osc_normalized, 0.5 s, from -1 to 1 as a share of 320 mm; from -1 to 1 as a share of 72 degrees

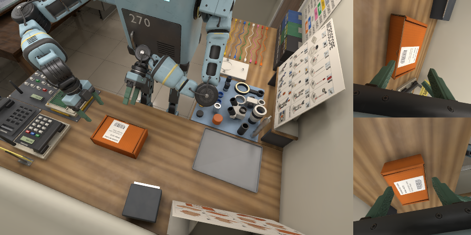R 459 -101 949, -1 35 -94, -100 -1 0, 81. L 365 14 955, 79 -1 -62, 62 2 79, 70. Base. Camera 761 335 1612, -52 -14 -85, -35 93 7

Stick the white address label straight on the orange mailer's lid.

[-0.011, -0.190, 0.077, -0.008, -0.003, -0.002, -0.64, 0.000, 0.000, 0.000, 0.000, 0.000, 0.000, -0.26, 0.000, 0.000, 0.000]
